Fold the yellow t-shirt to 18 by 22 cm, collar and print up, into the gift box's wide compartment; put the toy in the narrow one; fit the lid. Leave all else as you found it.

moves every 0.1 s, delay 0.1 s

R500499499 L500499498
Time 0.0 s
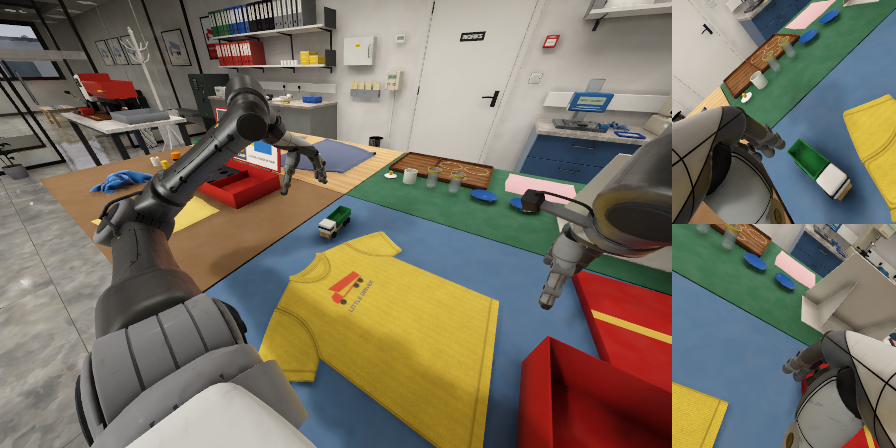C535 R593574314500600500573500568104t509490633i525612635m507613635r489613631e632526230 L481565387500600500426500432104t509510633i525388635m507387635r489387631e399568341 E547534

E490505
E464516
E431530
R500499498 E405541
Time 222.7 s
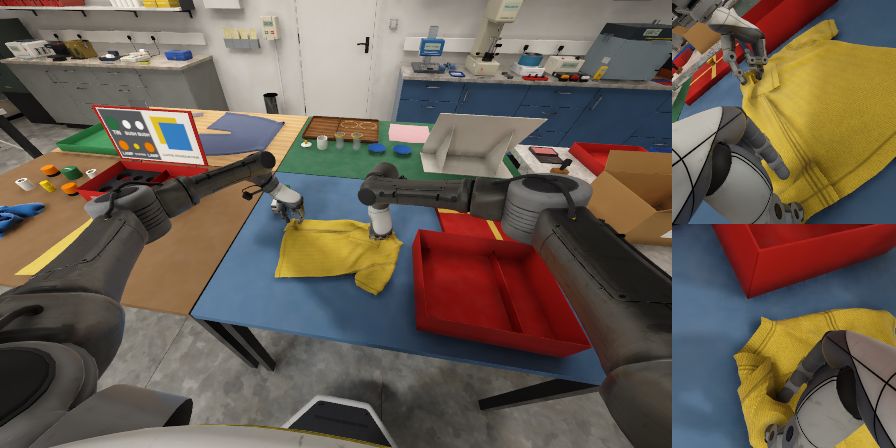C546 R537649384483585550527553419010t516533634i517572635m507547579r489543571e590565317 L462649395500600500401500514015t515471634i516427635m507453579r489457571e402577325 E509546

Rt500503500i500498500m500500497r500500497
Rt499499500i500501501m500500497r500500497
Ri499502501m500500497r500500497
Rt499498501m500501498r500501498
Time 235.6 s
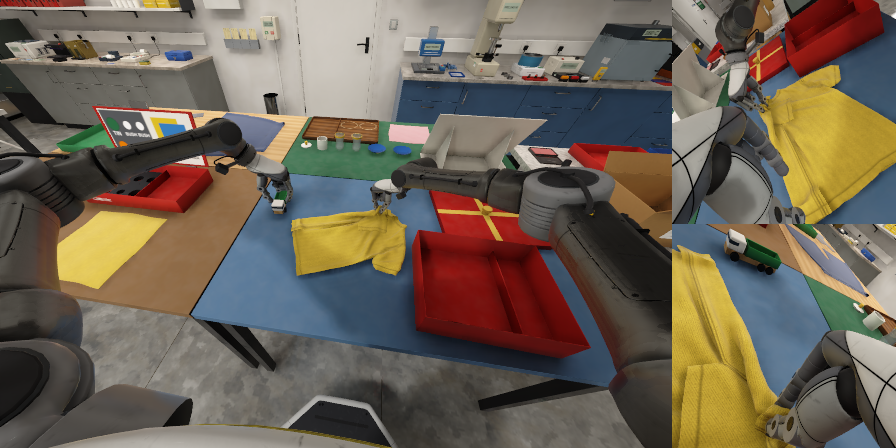C546 R542646408500600500426500567000t516537635i518556636m507549568r489547560e593563317 L456614384500600500401500487021t514476634i516423635m507453580r489457571e380555313 E509546

R502505503t502516495
R502502501501499499500t502516495
Rt502516495
Rt502516495
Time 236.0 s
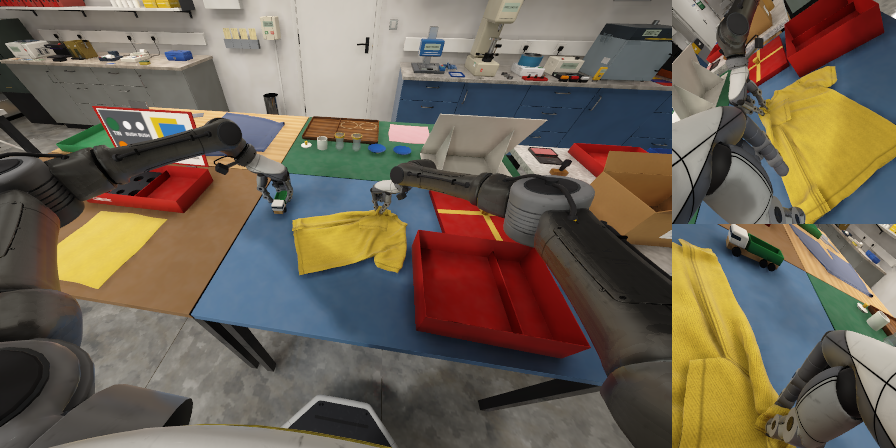C546 R543647409500600500424500565000t516537635i518556636m507549568r489547560e591565317 L456614384500600500401500487021t514476634i516423635m507453580r489457571e380555313 E509546

Rt502516495
Rt502516495
Rt502516495
Rt502516495
Rt502516495
R500498498t502516495
Rt502516495
R500498497t502516495
Rt502516495
R501498498t502516495
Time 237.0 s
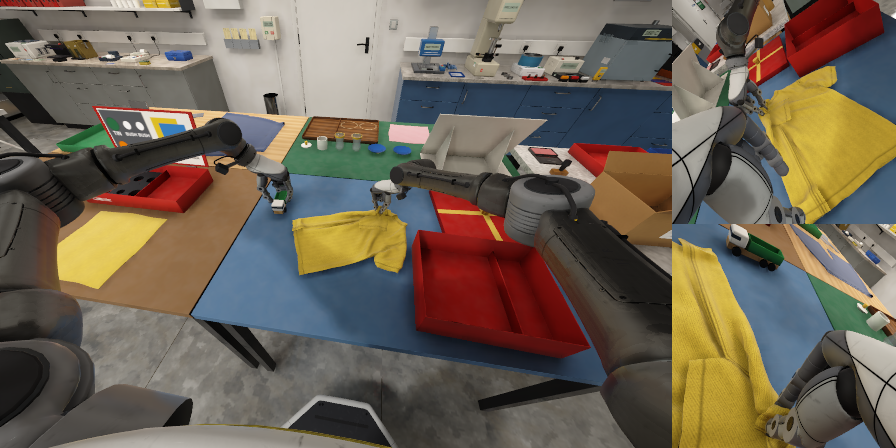C546 R543647409500600500424500565000t516537635i518556636m507549568r489547560e591565317 L456614384500600500401500487021t514476634i516423635m507453580r489457571e380556313 E509546

Rt502516495
R500499498t501513496i502489496m500500501r500499501
R500500498500500501500t500503498i500502500m500499505r500498505
R501501498t499492499i499513500m500498511r500499507
Rt498487499i499519499m500500508r500498509
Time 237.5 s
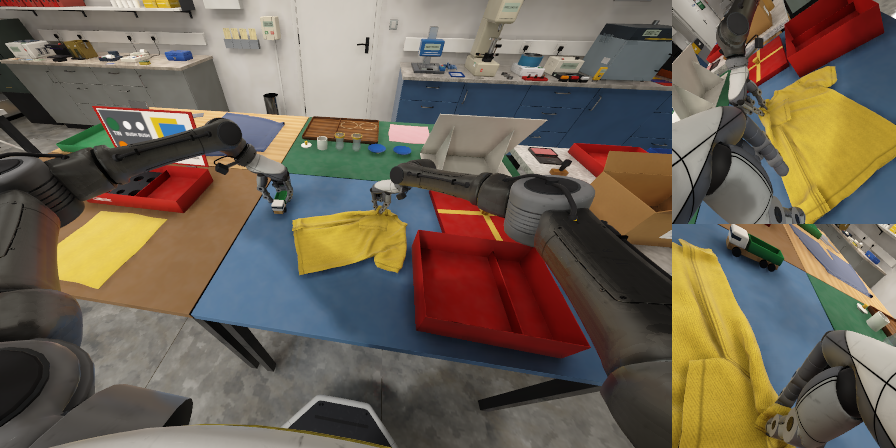C546 R543647409500600500424500565000t516537635i518558636m507548569r489546562e591565317 L456614384500600500401500487021t514476634i516423635m507453580r489457571e380556314 E509546

R501500498t498486500i499519499r500498507
R501500498t499493500i499511500m500500502
R501500498i500503500m500499503r500500501
Ri500499500m500500502
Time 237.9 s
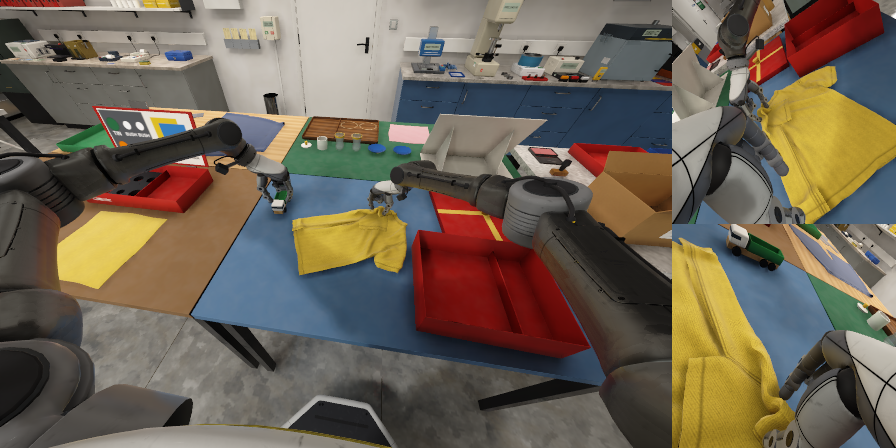C546 R543648410500600500424500565023t514524634i517578635m507548578r489543571e591566317 L456614384500600500401500487021t514476634i516423635m507453580r489457571e380556313 E509546

R500499498t500501500m500500501
hold
hold
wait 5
R501490497500501500500
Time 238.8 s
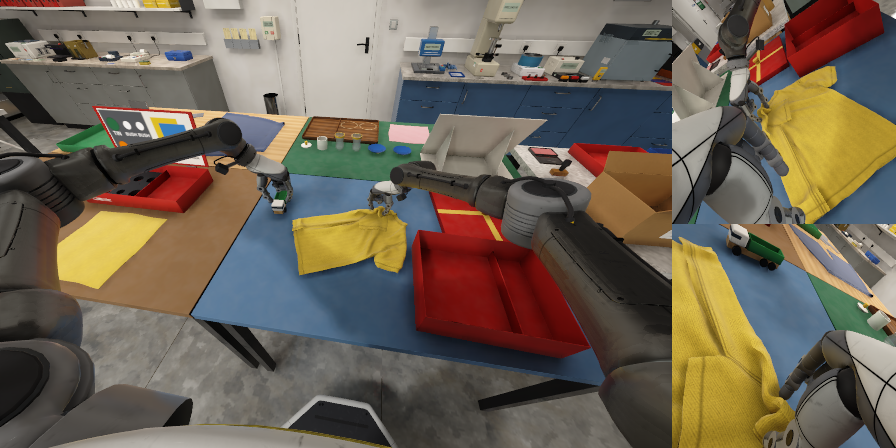C546 R543648410500600500424500565022t514524634i517577635m507547580r489544571e591566317 L456614384500600500401500487021t514476634i516423635m507453580r489457571e380555313 E509546

R501482496500503500500
R500478496501505500500e506479502
R499479496501507500500
R499481496500508500500
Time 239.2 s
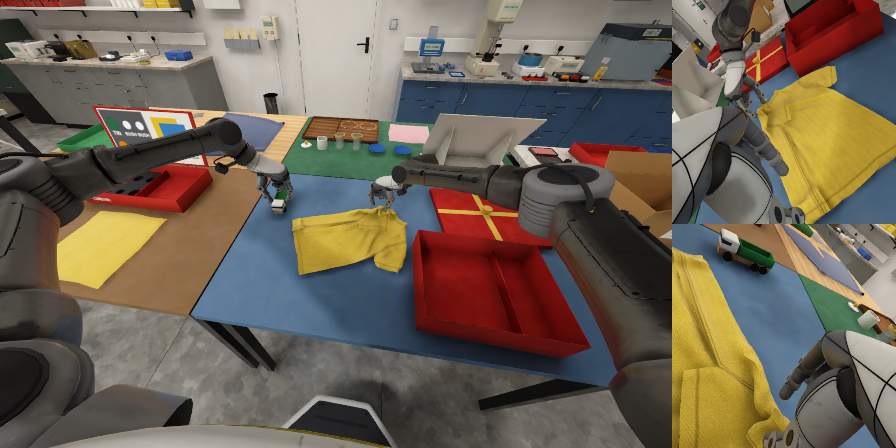C546 R543641409500600501428499570022t514525634i517577635m507547580r489544571e594559317 L456614384500600500401500487021t514476634i516423635m507453580r489457571e380555314 E509546

R499484496500508500500
R499488496500507500500
R500492497500506500500
R499496497500504500500
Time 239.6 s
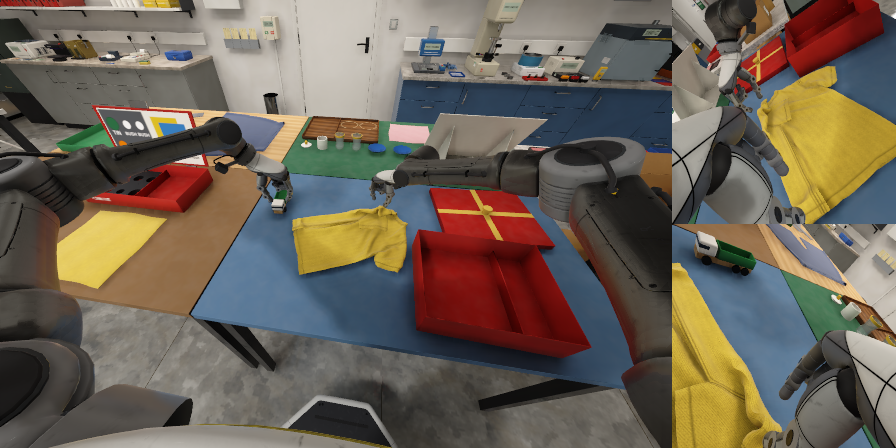C546 R542635408500600500437500578022t514525634i517577635m507547580r489544571e596550317 L456614384500600500401500487021t514476634i516423635m507453580r489457571e380555314 E509546

hold
hold
hold
R501499497
R502499496 L502499498 B501499502
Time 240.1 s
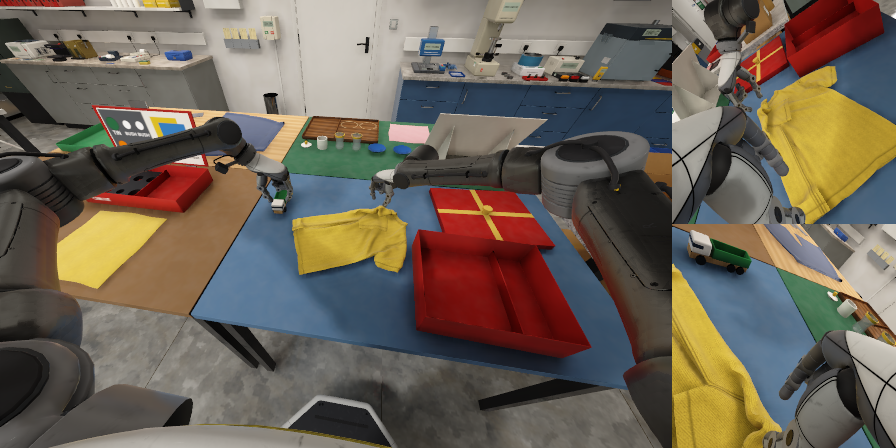C546 R542635408500600500439500579022t514525634i517577635m507547580r489544571e596548317 L456614384500600500401500487021t514476634i516423635m507453580r489457571e380555314 E509546

R503499494 L503499497 B503498503
R504499493500501500500 L503499496500501500500 B505497505
R505499492500502500500 L504499496 B506497506
R505499489 L505499495500502500500 B507496508
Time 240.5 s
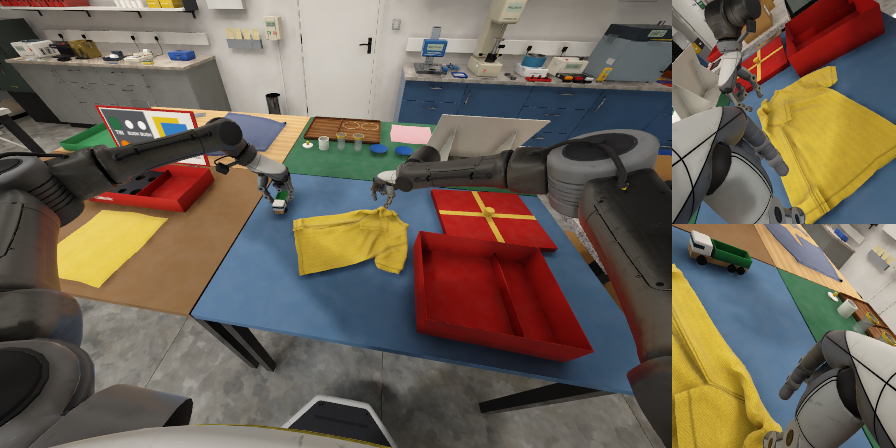C546 R543635406500600500440500580022t514525634i517577635m507547580r489544571e598546316 L457614383500600500401500488021t514476634i516423635m507453580r489457571e380555314 E509546

R506499487500502500500 L505499493500502500500 B508495509
R507499486500502500500e508495496 L505498493500502500500 B510494510
R508499485500502501500e509493495 L506499493500502500500 B511493511
R508500484500503501500e512497494 L507499492500503500500 B511492513
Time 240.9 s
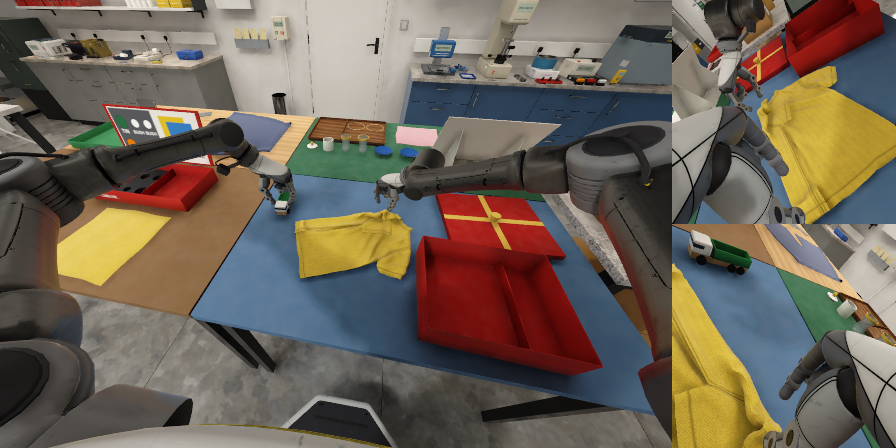C546 R546635401500600500442500581022t514525634i517577635m507547580r489544571e603543314 L460614381500600500400500491021t514476634i516423635m507453580r489457571e380556314 E509546

R509500483500503500500 L507499491500503500500 B512492513
R509500481500502500500 L507498491500502500500 B513492513
R508499481500503500500 L507499491500503500500 B514492514
R508500481499503500500 L507500491500503500500 B514492515
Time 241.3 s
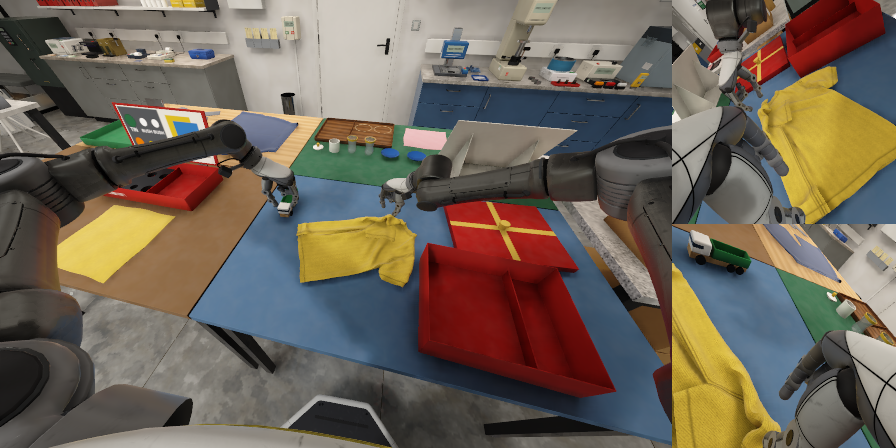C546 R549634394501600501446500584022t514525634i517577635m507547580r489544571e611544309 L462613378500600501400500496021t514476634i516423635m507453580r489457571e380556314 E509546

R508500481499503501500 L507499491500503500500 B513492515
R507500480500503501500 L506499491500503500500 B513491514
R507499480500502500500 L506498490500503500500 B513491514
R508500482500502500500 L507499490500503500500 B513492514
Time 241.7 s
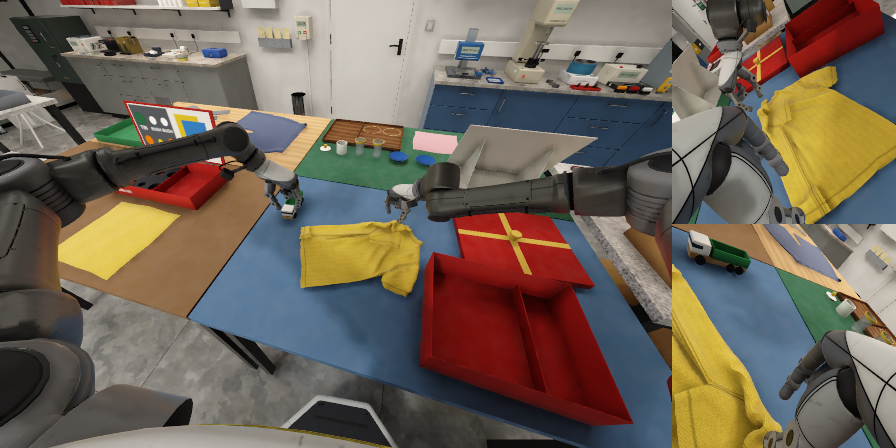C546 R553634387500600501449499586022t514525634i517577635m507547580r489544571e618546304 L465614375500600501400500500021t514476634i516423635m507453580r489457571e380556314 E509546

R507500484500503500500 L506500491 B512493513
R505500484 L505499492500502500500 B512493512
R504499485499502500500 L504499493500502500500 B511493511
R505500487499502500500 L504499493500502500500 B509494510
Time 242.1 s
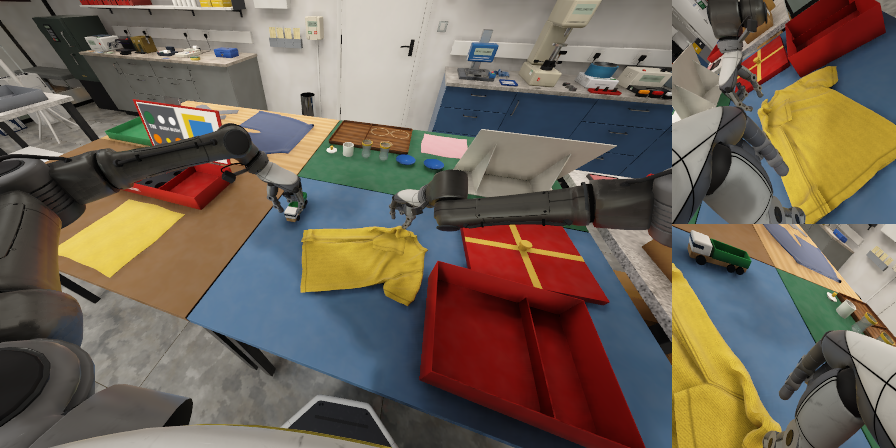C546 R555634380500600501452499588022t514525634i517577635m507547580r489544571e624547299 L467613371500600501400500503021t514476634i516423635m507453580r489457571e380556314 E509546

R504499488500502501500 L504499493500502500500 B508495509
R502498489 L503498494500502500500 B507496508
R502499492500501500500 L502499495e503498503 B506496506
R502500494 L501499497500501500500 B504497504
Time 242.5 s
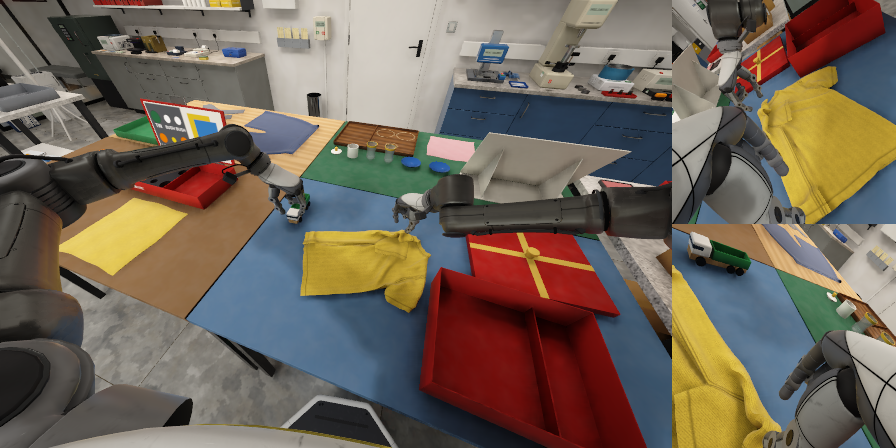C546 R556634376500600501455499589022t514525634i517577635m507547580r489544571e628549296 L468613369500600501400500506021t514476634i516423635m507453580r489457571e380556314 E509546

R502500495 L501499498 B503498503
L501499497
hold
hold
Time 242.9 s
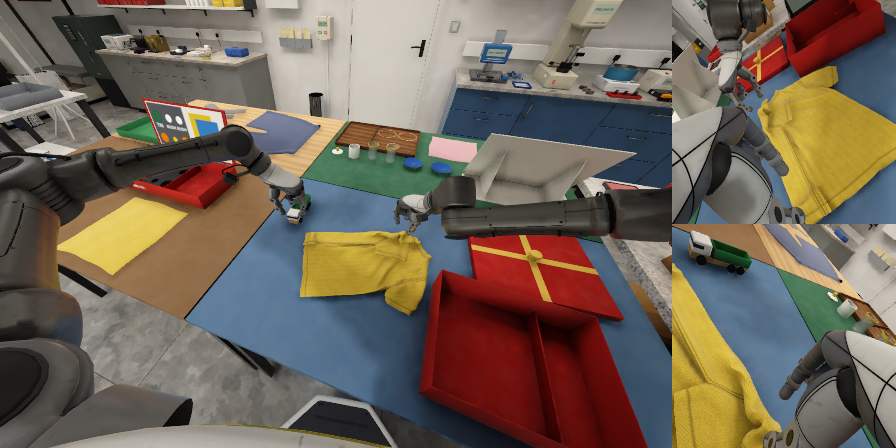C546 R557634374500600500455500589022t514525634i517577635m507547580r489544571e629549296 L469613368500600500400500507021t514476634i516423635m507453580r489457571e380555314 E509546

hold
hold
R500499499500499500500t500501500 L505500496501500500500
R500499498500497500500t500502500i500499500 L510501493
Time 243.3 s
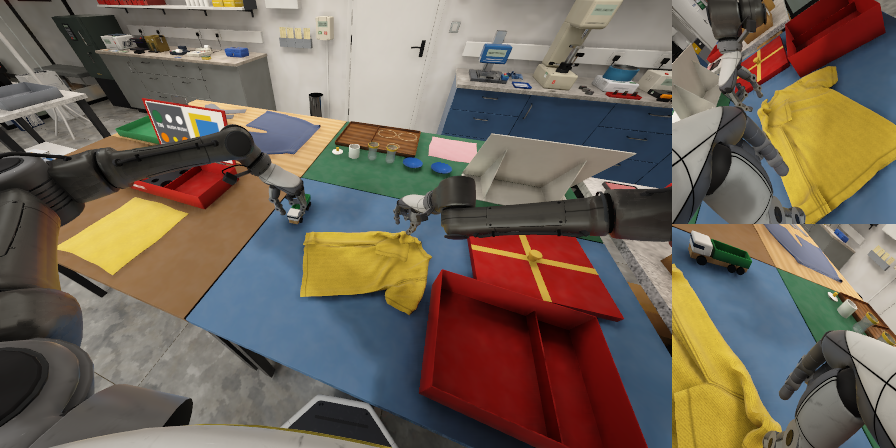C546 R557634375500600500455500589021t514525634i517577635m507547580r489544571e629549296 L469613368500600501400500507021t514476634i516423635m507453580r489457571e380555314 E509546

R501499498500496500500t500506499i500494499m500500499r500500499 L515503490502500500500
R501499498500495500500t500501500i499498500m500500501r500500501 L519504488503500500500
R501499497500494500500t500504499i500496499m499500500r500500499 L523505486503500500500
R501500497500493500500t500498500i500501500m500500501r500500501 L527507484503500499500
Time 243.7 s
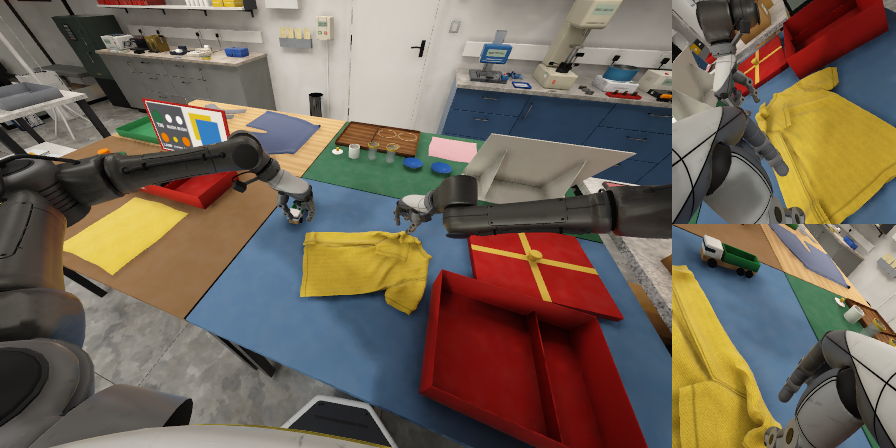C546 R557634374500600500448500585016t515528634i516574635m507547580r489544571e628546296 L477616364500600504400499507021t514476634i516423635m507453580r489457571e382557316 E509546

R500500497500492500500 L530509483504500499500
R500500497500491500500 L530510482505500499500
R500500496500491500500 L530510482504500499500
R500501496500491500500 L530511482504500499500
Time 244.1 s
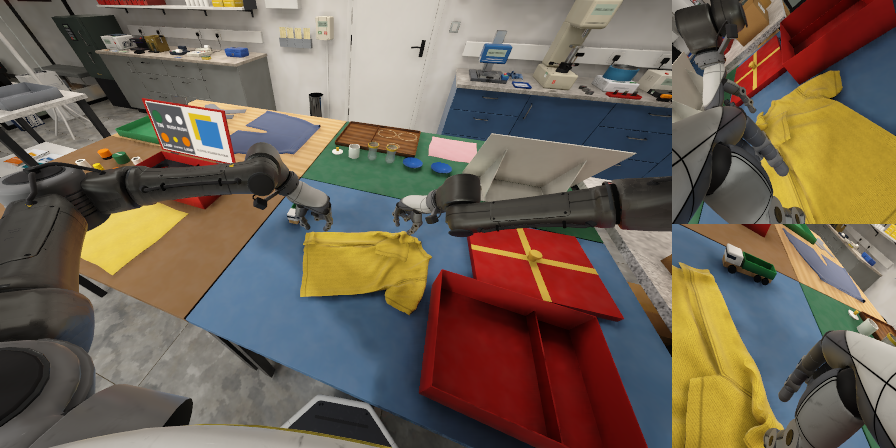C546 R557635373500600500437500578018t515527634i517575635m507547580r489544572e627542297 L491620357500600510400500507021t514476634i516423635m507453580r489457571e386563319 E509546

R500501497500491500500 L530512483505500499500
R500501497500491500500 L530513483505500499500
R500501497500491500500 L529513483504500499500e519520508
R499502496499492500500 L528514483504500500500
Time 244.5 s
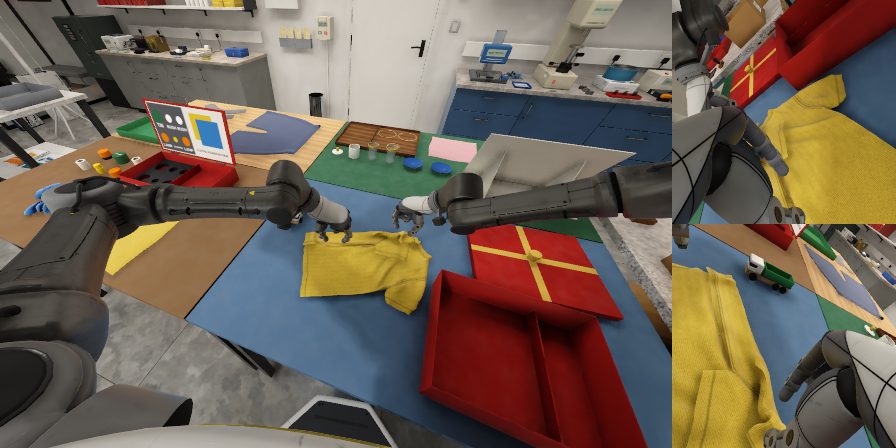C546 R557636372500600500428500569018t515527634i517575635m507547580r489544572e625538299 L502625351501599516400500507021t514476634i516423635m507453580r489457571e392569322 E509546

R496504495499491501500e463465521 L529514483504500500500
R499502497500492500500e452459524 L530514483503500499500
R503499501502493499500e462471517 L530515483503500499500
R501502496500492499500e475489512 L531516482
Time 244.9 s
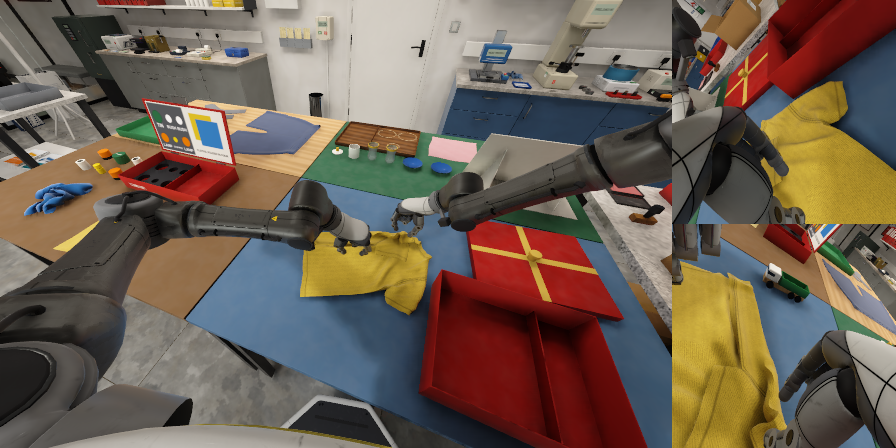C546 R558637372499600501420499560018t515527634i517575635m507547580r489544572e612525305 L516632344501598520400500506021t514476634i516423635m507453580r489457571e402579325 E509546

R501508493499491499500e482499510 L532517483503500500500
R501511494499491500500e485505510 L530519485
R500513496499492500500e489511509 L524519487502501499500
R499514497500494500500e494515507 L517520490502500499500
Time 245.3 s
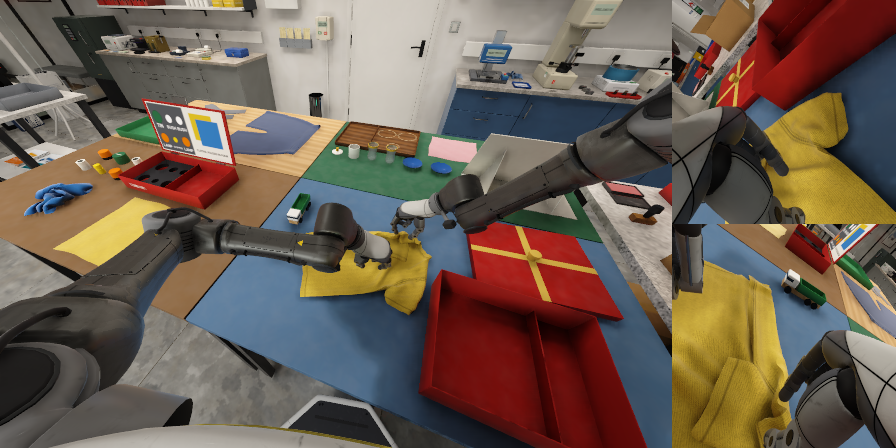C546 R558641371500600500412500547018t515527634i517575635m507547580r489544572e605524310 L530641337501597523400499507022t514476634i516423635m507453580r489457571e417593325 E509546

R499514498500496500500e499518505 L510520493502500499500
R500513499e501518504 L505519496
R500512498e500514503 L503516498
R499510498e499512503 L501513499
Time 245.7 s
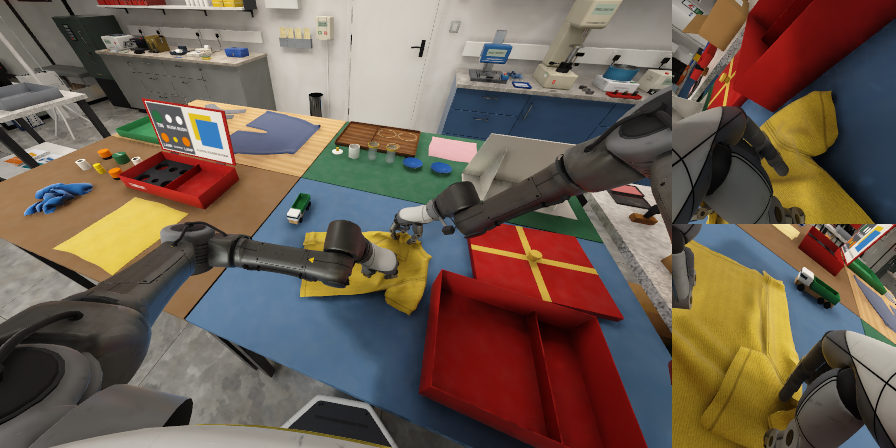C546 R558648370500600500410500544018t515527634i517575635m507547580r489544572e606530311 L533650336502597525400500507022t514476634i516423635m507453580r489457571e420600322 E509546

R499505499e499508502 L500507499
Re497503502
Rt500503500i500498500r500500499
Rt500507499i500494499m500500497r500500497
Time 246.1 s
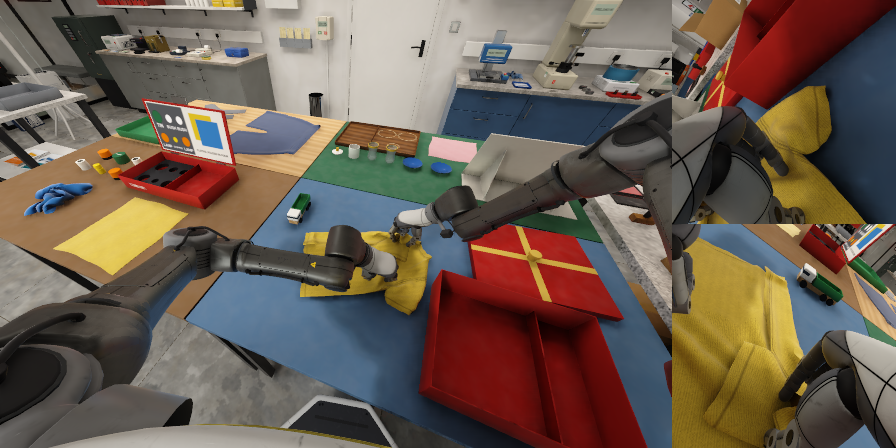C546 R558649370500600500410500544018t515527634i517575635m507547580r489544572e606532311 L534652336502597525400500507022t514476634i516423635m507453580r489457571e421601322 E509546

Rt501508499i501493499
Rt500505499m500500496r500500497
Rt499494501i499505501m499500502r500500502 L499499500
R499500500
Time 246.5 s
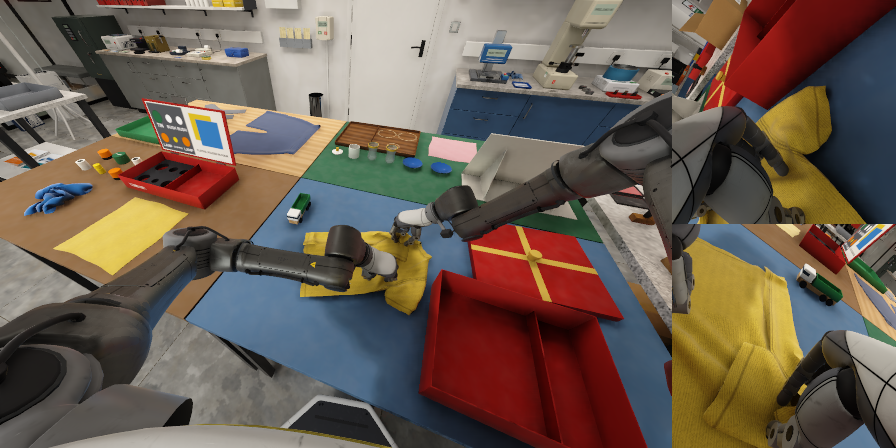C546 R558649370500600500410500544008t516534633i518568634m507547576r489544568e606532311 L533652336502597525400500507022t514476634i516423635m507453580r489457571e420601322 E509546

hold
Rm500500501
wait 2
L500500499
L500501500
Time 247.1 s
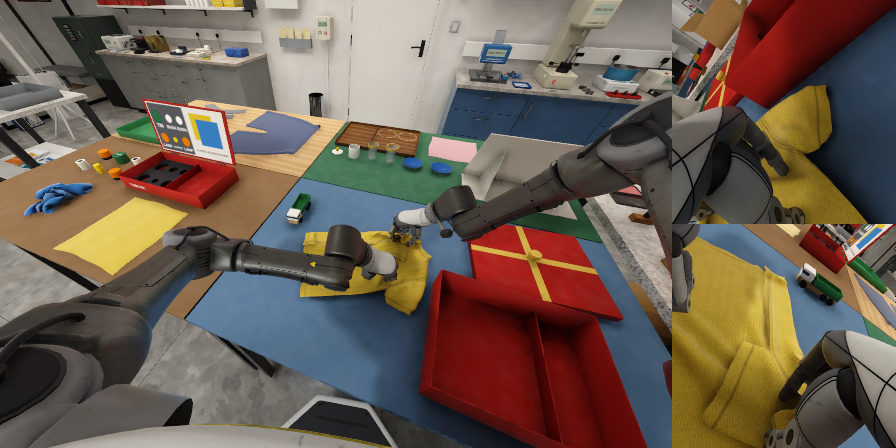C546 R558649371500600500410500544018t515526634i516574635m507547580r489544571e606532311 L533652336502597525400500507022t514476634i516423635m507453580r489457571e420601322 E509546

L499502500
L499502499
L499502499
L500503500
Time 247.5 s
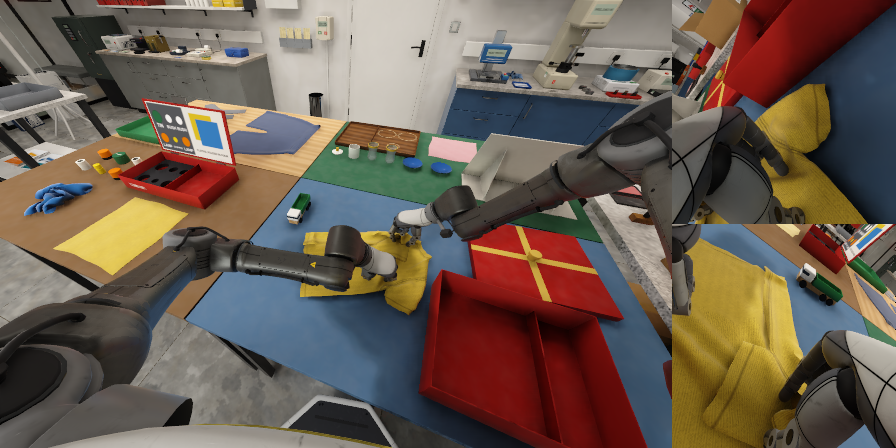C546 R558649371500600500410500544018t515526634i516574635m507547580r489544571e606532311 L533652336502597525400500507022t514476634i516423635m507453580r489457571e420602321 E509546

hold
hold
hold
Rt501503500i500498500
Rt501505500i500496500
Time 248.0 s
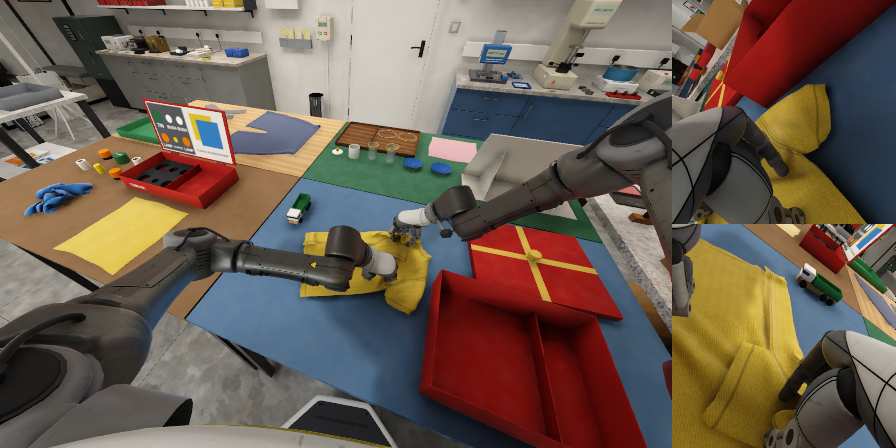C546 R558649371500600500410500544018t515526634i516574635m507547580r489544571e606532311 L534653337502597525400501507021t514476634i516424635m507453580r489457571e421602322 E509546

Rt501505500i500496500
Rt501504500i500495500
Rt501504500i500495500 Li500499501
Ri500495500
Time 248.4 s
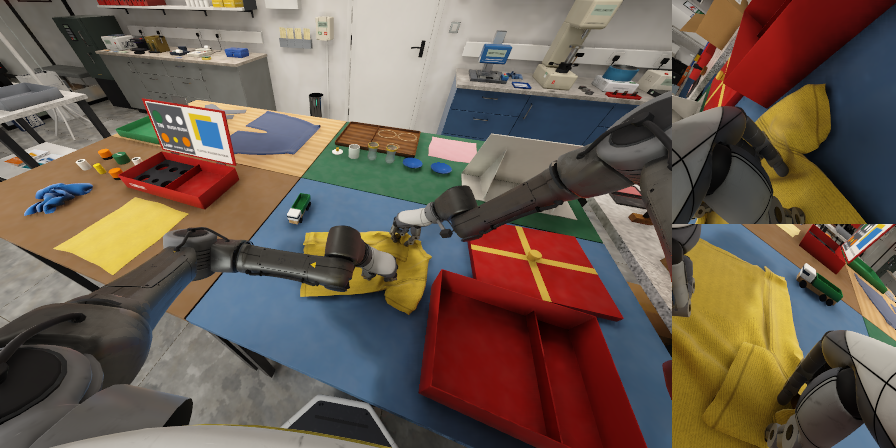C546 R558649371500600500410500544010t516532634i517569635m507547580r489544571e606532311 L534653337503597525400501507021t514476634i516424635m507453580r489457571e421602322 E509546

Rt500504500i500495500
Rt501504500i501495500 Li500498500
Ri501495500
Rt501504500i501495500
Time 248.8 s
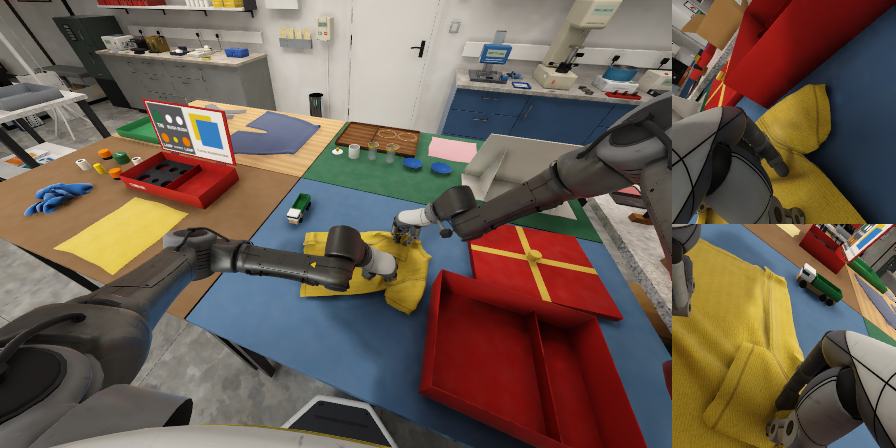C546 R558649371500600500410500544002t516537634i517563636m507547580r489544571e606532311 L534653337503597525400501507021t514476634i516424635m507453580r489457571e420602322 E509546

Ri500495500
Rt500504500i500495500 Lt500499501i500498501
Rt501504500i501495499
Rt501504500i501494499
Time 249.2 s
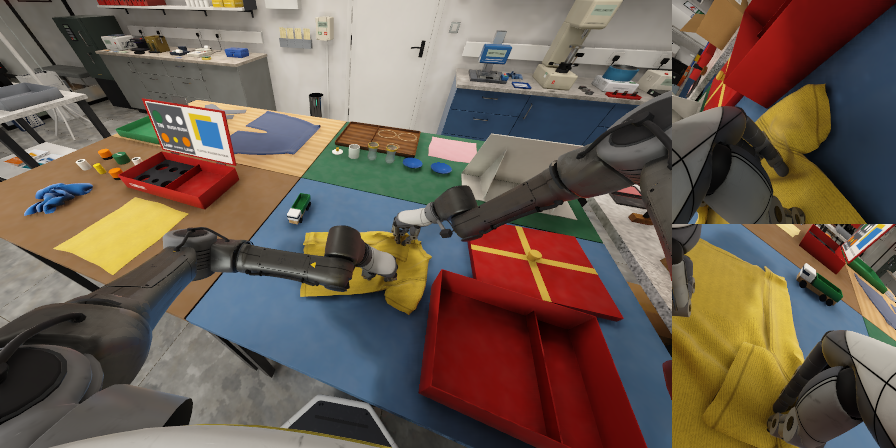C546 R558649371500600500410500544000t517540634i518558636m507547580r489544571e606532311 L534653337503597525400501507021t514475635i516423636m507453580r489457571e421602322 E509546

Rt501505500 L499502500
Rt501506500 Li500498500
Rt501507499i501494498 Lt500500499
Rt501508497i501492497 Li500498500
